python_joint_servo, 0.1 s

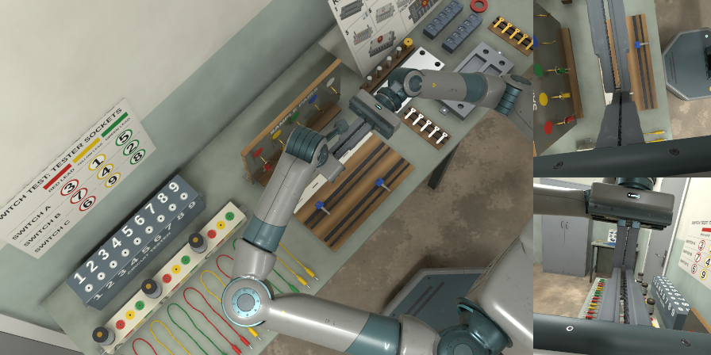R joints 48 30 -42 109 -66 45 135, 568 52 353, 0 100 0, 100 0 0, 6. L joints 95 34 -76 106 102 -90 -16, 568 81 317, 0 -26 -97, -100 0 0, 1. Torso joints 748. Base. Camera 185 508 1813, 30 -19 -94, -71 -70 -8
right.servo_j([0.831, 0.526, -0.731, 1.906, -1.156, 0.783, 2.352])
right.gripper.move(0.006)
left.servo_j([1.652, 0.590, -1.332, 1.856, 1.785, -1.570, -0.274])
left.gripper.move(0.001)
torso.move(0.748)
base.move(0.000, 0.000, 0.000)

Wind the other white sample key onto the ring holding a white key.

right.servo_j([0.834, 0.526, -0.732, 1.904, -1.156, 0.784, 2.354])
right.gripper.move(0.000)
left.servo_j([1.474, 0.749, -1.199, 1.918, 1.834, -1.326, -0.407])
left.gripper.move(0.000)
